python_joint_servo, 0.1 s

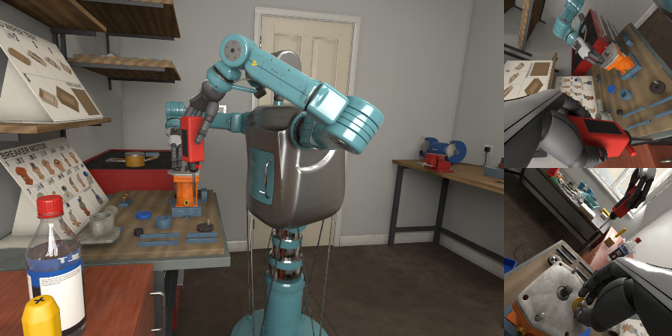R joints 100 46 -83 117 96 -59 -4, 429 -75 189, 3 1 -100, 25 97 2, 14, tips 15 33 124, 24 63 125, 7 62 125. L joints 109 69 -67 111 110 -77 -37, 459 270 324, 35 8 -93, -23 97 0, 36, tips 16 -20 125, 22 -72 126, 5 -72 126. Torso joints 296. Base. Camera 635 979 392, -42 -89 -19, -91 42 3
right.servo_j([1.743, 0.795, -1.448, 2.051, 1.672, -1.028, -0.063])
right.gripper.move(0.014)
right.move_thumb(0.015, 0.033, 0.124)
right.move_index(0.024, 0.063, 0.125)
right.move_middle(0.007, 0.062, 0.125)
left.servo_j([1.897, 1.212, -1.174, 1.936, 1.917, -1.346, -0.643])
left.gripper.move(0.036)
left.move_thumb(0.016, -0.020, 0.125)
left.move_index(0.022, -0.072, 0.126)
left.move_middle(0.005, -0.072, 0.126)
torso.move(0.296)
base.move(0.000, 0.000, 0.000)

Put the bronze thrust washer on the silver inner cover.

right.servo_j([1.742, 0.797, -1.448, 2.052, 1.671, -1.029, -0.064])
right.gripper.move(0.018)
right.move_thumb(0.015, 0.029, 0.124)
right.move_index(0.024, 0.066, 0.125)
right.move_middle(0.007, 0.065, 0.125)
left.servo_j([1.899, 1.210, -1.173, 1.936, 1.918, -1.348, -0.641])
left.gripper.move(0.021)
left.move_thumb(0.019, -0.047, 0.117)
left.move_index(0.020, -0.053, 0.120)
left.move_middle(0.005, -0.064, 0.124)
